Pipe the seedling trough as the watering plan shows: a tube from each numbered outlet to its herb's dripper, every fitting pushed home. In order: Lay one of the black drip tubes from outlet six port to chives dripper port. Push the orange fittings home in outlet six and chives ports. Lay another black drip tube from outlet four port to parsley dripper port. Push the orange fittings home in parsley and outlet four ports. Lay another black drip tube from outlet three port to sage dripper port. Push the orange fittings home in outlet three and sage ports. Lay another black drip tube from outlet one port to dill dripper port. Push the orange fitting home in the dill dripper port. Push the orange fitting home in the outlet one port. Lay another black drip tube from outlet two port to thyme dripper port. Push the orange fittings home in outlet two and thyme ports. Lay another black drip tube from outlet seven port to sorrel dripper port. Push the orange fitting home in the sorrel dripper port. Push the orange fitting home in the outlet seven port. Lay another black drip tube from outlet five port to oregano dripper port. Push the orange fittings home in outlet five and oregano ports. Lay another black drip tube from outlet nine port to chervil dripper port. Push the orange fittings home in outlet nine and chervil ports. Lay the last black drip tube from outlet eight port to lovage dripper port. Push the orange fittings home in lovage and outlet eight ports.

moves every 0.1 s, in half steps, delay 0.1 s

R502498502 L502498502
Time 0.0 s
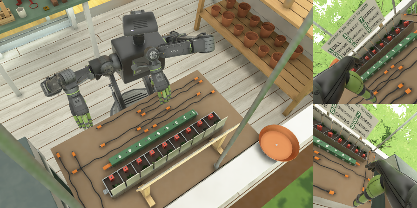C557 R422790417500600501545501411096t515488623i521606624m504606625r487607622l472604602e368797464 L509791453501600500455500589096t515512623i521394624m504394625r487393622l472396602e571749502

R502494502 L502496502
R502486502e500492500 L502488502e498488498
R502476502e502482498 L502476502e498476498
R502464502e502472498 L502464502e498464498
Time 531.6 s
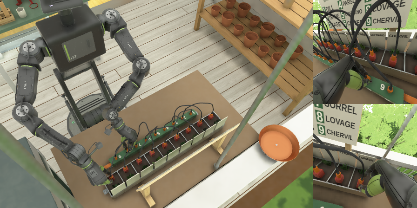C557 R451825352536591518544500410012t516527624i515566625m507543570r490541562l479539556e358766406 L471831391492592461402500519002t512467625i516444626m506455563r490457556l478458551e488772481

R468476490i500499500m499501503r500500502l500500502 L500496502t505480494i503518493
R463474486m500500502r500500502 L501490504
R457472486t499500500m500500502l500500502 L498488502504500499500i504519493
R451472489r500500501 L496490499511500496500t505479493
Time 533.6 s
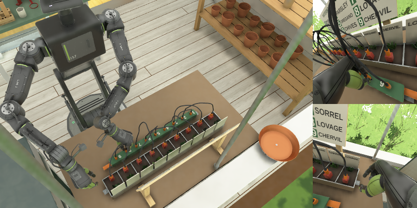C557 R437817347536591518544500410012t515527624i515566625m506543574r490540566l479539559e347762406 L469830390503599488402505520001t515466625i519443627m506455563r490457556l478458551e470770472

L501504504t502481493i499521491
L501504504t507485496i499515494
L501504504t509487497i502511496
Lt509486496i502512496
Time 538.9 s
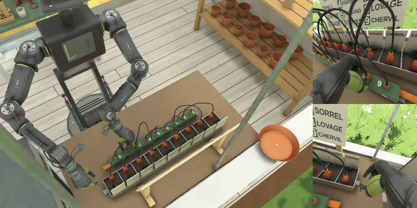C557 R437817347537591518544500410012t515527624i515566625m506543574r490540566l479539559e347762406 L468832390492591460402499519013t515473625i515433625m507456574r490460566l479461560e486775481

L508498501503500516500
hold
L502498502501500504500
hold
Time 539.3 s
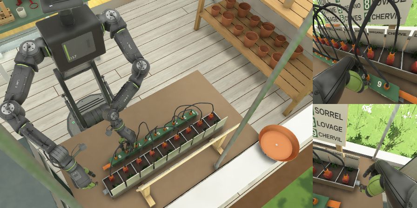C557 R437817347536591518544500410012t515527624i515566625m506543574r490540566l479539559e347762406 L469832390485591462402491519013t515473625i515433625m507456574r490460566l479461560e487775482

hold
L503496504501500504500t500495500i500505500
L503496504501500508500
Lt500495500i500505500
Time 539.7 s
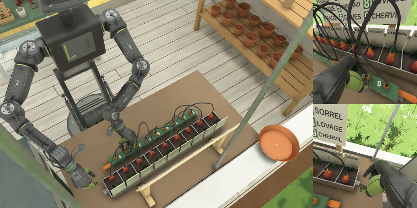C557 R437817347536591518544500410012t515527624i515566625m506543574r490540566l479539559e347762406 L469832390482591463402488519008t515469625i515437625m507456574r490460566l479461560e487775482

Lt500495500i500505500
Lt500495500i500505500
Lt500495500i500505500
Lt501492497i501508497
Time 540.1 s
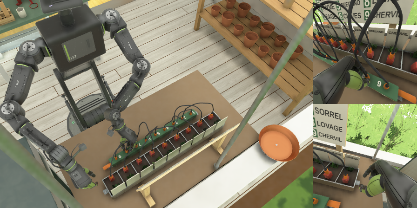C557 R437817347536591518544500410012t515527624i515566625m506543574r490540566l479539559e347762406 L469832390481591463403488519003t515466625i515440626m507456574r490460566l479461560e487775482

Lt503477491i504523490m500500497r500500498l500499498
L503500504t505464481i508535480r500500497l501500497
L501502504t505461479i506538477m500500497l501500497
L502502502t507462479i503538476m500500497r500500497l501499497
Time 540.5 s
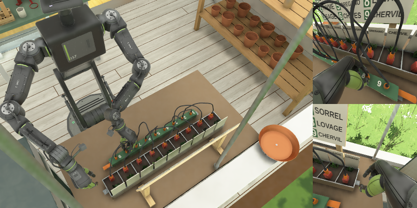C557 R437817347536591518544500410012t515527624i515566625m506543574r490540566l479539559e347762406 L469832390481591463403488519000t513463623i519442626m507456572r490460564l479461557e487775482

L501506504m500500497r500500497l501500498
L495510505498500488500t511463479m500500497l500500498
L491512506496500476500t511463480i507538477m500500497r500500497l500500498
L491510506499500482500
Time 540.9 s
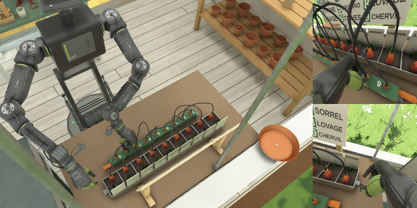C557 R437816347536591517544500410012t515527624i515566625m506543574r490540566l479539559e347762406 L468832390489591460402497519000t511462623i517442625m507456568r490460560l479460554e486776481

Lt511463480m500500497r500499497l500499498
hold
L501510504500500500500t512463480m500500497l500499498
Lm500499498r499499498
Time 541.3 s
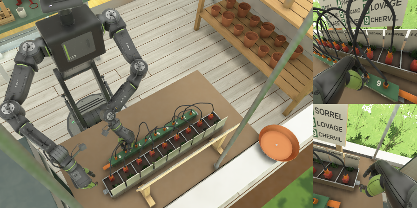C557 R437817347536591518544500410012t515527624i515566625m506543574r490540566l479539559e347762406 L468832390492591460402500519000t512463623i517442625m507456565r490459558l479459552e485776481

hold
hold
L499522504
L497532505
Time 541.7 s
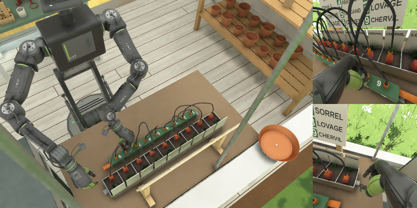C557 R437817347536591518544500410012t515527624i515566625m506543574r490540566l479539559e347762406 L468833390492591460402500519000t515463624i517442625m507455563r490458556l478459551e485776481

L495532507t504462479m500500499r500499499l500499500
hold
hold
L499512504502500500500t502470486i505530485
L501502504500500500500t501489496i502511496
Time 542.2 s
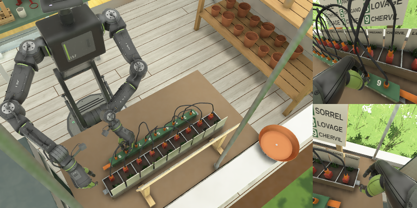C557 R437816347536591517544500410012t515527624i515566625m506543574r490540566l479539559e347762406 L468834390493591459402501519000t518463624i516442625m507455562r490457556l478458551e484777481

L501502504t500501500i500499500e502494498
L500502502t500503500i499497500
Lt500504500i499495500
L501498506t499508500i499492500m500502504r500502504l500501501
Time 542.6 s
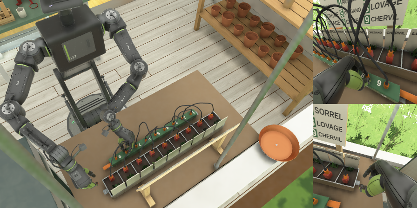C557 R437817347536591518544500410012t515527624i515566625m506543574r490540566l479539559e347762406 L468834390493591459402501519004t517466624i516439626m507455562r490457556l478458551e485776481

L503492516t498507500i499494500m500501507r500501503l501503504
R499496506 L503482528t498504500i499498500m500501505r500502507l501502506
R497494517500506498500 L494454544m500500503r500501504l501501503
R494494532499512496500 L484430558498498500500t499499500m500502504l500500502
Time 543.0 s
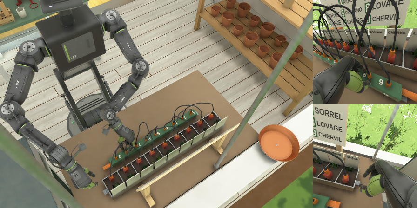C557 R437817347537591517543500410012t515527624i515566625m506543574r490540566l479539559e345761406 L469832394493591459402501519013t516473624i515433626m507456568r490460561l479461556e490775484

R487494551499520496500 L484432568496494501500i500501500r500500502l500500502
R482496566501528494500 L493450574496492501500e537484526
R481496577501534492500 L510478579494490501500m499499502r500500502e541494535
R481498583501536492500 L527500582492488501500r500500502l500500502e543508547
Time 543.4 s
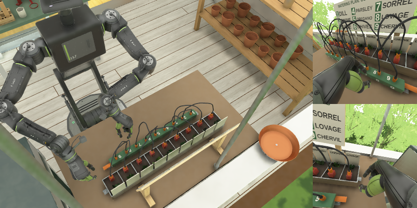C557 R434816359543590510527498404012t515527624i515566625m506543574r490540566l479539559e334761408 L466819409495590456401501515011t515472624i515434626m507459572r490460564l478461558e499772490

R481496583501536492500 L536508583492486501500r500500502e542514553
R481494583500536490500 L537508583492486499500m500499501e541512556
R481494583500536490500 L535500579492486499500m500499501
R481496585502538491500 L532492575492486499500l501500500
